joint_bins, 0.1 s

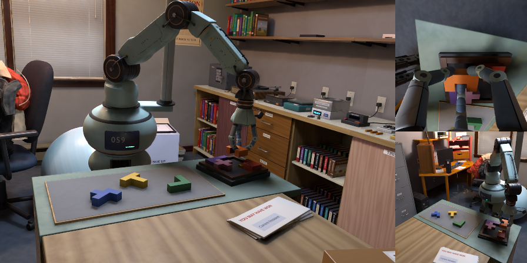R joints -47 44 86 -6 46 58, 376 421 80, -1 0 -100, 99 -12 -1, 29, tips 0 -22 146, 19 11 145, -21 12 146. Torso joints 296. Base. Camera 1531 -70 438, -94 26 -24, 25 97 6

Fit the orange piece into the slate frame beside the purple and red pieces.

127 129 128 125 127 131 25 128 128 128 128 128 128 128 128 128 128 128 128 128
